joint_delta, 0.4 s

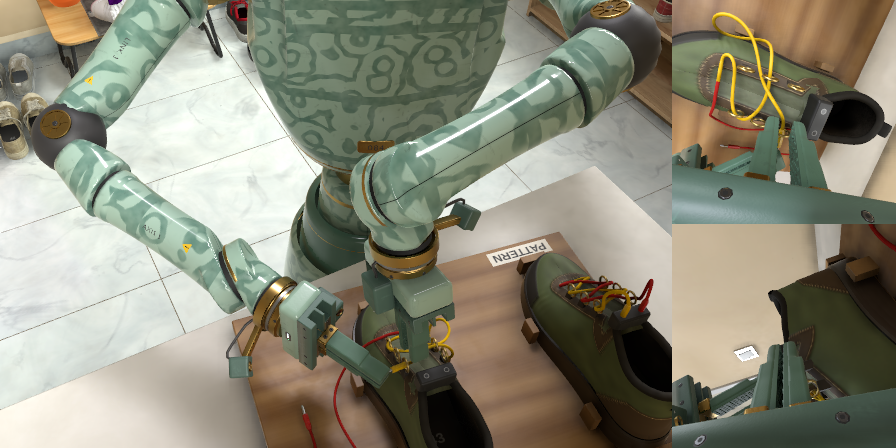R joints 69 39 -86 94 -79 -10 67, 603 -32 149, 61 79 -8, -11 -1 -99, 2. L joints 110 1 -108 66 -116 97 -33, 583 10 176, 22 13 -97, 90 36 26, 12. Torso joints 320. Base. Camera 1004 -91 862, -66 2 -75, 3 100 1

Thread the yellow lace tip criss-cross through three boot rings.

R521518477482305486720498 L520500505504508517492500 B500500500
